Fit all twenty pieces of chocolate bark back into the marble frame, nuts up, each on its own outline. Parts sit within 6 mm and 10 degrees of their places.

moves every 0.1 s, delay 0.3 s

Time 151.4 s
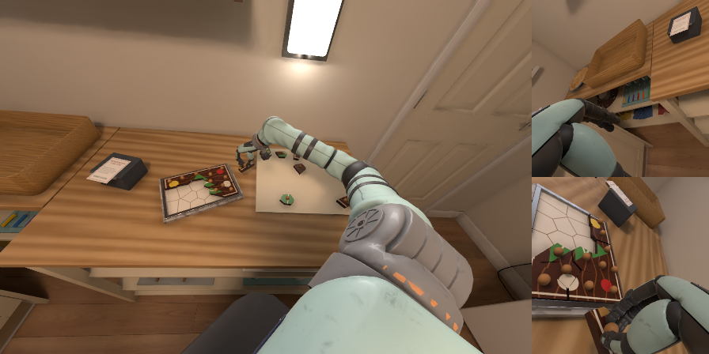C547 R487622372501600500407500537007t513529604i520549605m506549605e572585329 L371569216500600500567500426081t513510603i518411604m503410605e409536128 E458542

R469501463500514500500e474517498
R473502464499513500500
R478504468499511501500
R484507475500508501500
R490507483500505500500
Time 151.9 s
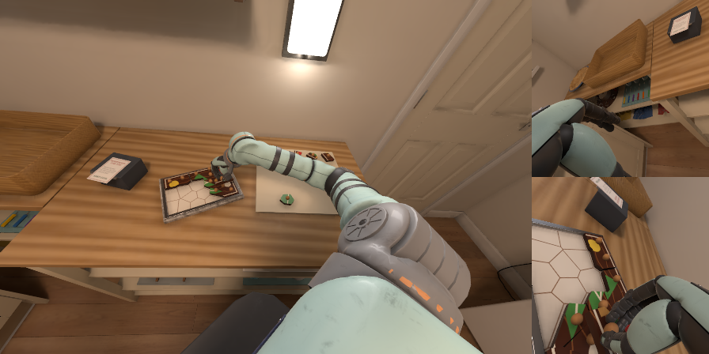C547 R469623353500600500420500560007t513529604i520549605m506549605e560593329 L371569216500600500567500426081t513510603i518411604m503410605e410536128 E458542

R496507490500503500500
R499505495
hold
hold
hold
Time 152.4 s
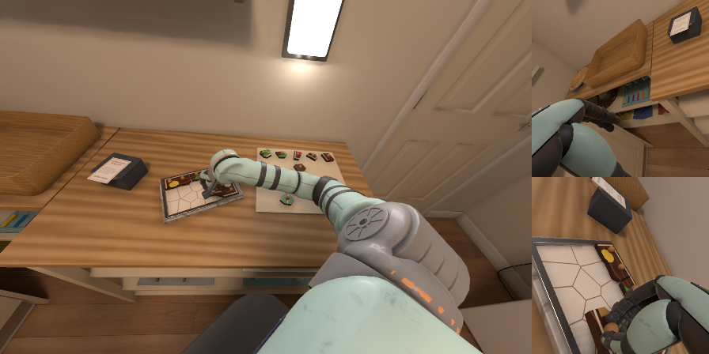C547 R463628345500600500426500568007t513529604i520549605m506549605e554598326 L371569216500600500567500426081t513510603i518411604m503410605e410536128 E458542

hold
hold
R502499500
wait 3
R501502501500495500500
R501506501500490500500
R501508500500493500500
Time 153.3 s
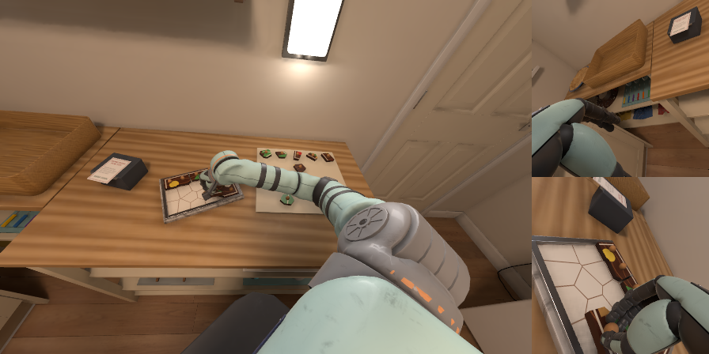C547 R463628345500600500426500567007t513529604i520549605m506549605e554598326 L371569216500600500567500426081t513510603i518411604m503410605e410536128 E458542

R501509500t499509497m499495498
R501509499
R501507499
R502505500
R503503500
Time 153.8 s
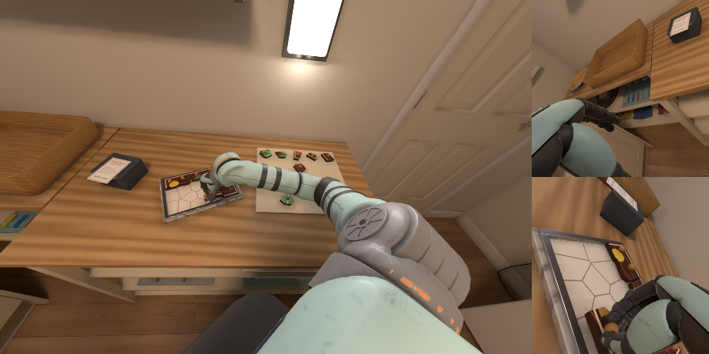C547 R463633345500600500420500560007t513529604i520549605m505549605e556599325 L371569216500600500567500426081t513510603i518411604m503410605e409537128 E458542

R504502499
R505501499
hold
Rt499508498i499496498
hold
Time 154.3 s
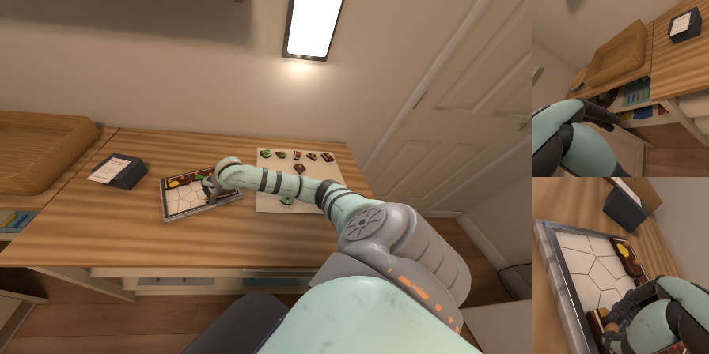C547 R464635345500600500420500560007t513529604i520549605m505549605e557600325 L371569216500600500567500426081t513510603i518411604m503410605e410536128 E458542

hold
Rt500504499i499498500m500497499
Rt500500499i500500501m500499500
Rt500499500i500501500m500501500
Rt500498500i500501500m500502500
Rt500498500i500502500m500503500
